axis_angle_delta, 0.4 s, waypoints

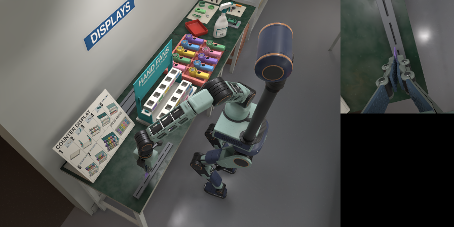R 305 514 97, 2 1 -100, -100 5 -1, 2. Base. Camera -27 914 1266, 27 -52 -81, -89 -46 0

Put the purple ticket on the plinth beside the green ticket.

position: 2.0 -14.5 0.1; rotation: -0.57 0.82 -0.07 0.5; gripper: 0.0
base: 0.0 0.0 0.0
